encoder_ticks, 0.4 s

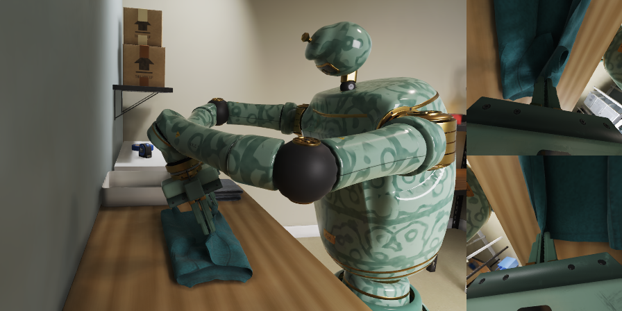R joints 112 34 -106 99 -99 108 -64, 455 -155 37, -46 0 -89, 89 0 -46, 4. L joints 100 25 -80 85 153 -138 25, 518 119 73, -37 3 -93, -93 1 37, 3. Torso joints 161. Base. Camera 643 792 337, -24 -96 -16, -97 24 5
3324,2439,843,3177,927,3277,1325,4,3184,2327,1137,3013,3793,477,2333,3,161,0,0,2048

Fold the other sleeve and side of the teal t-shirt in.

3312,2419,830,3130,942,3298,1284,1,3148,2304,1144,2941,3773,474,2287,2,161,0,0,2048
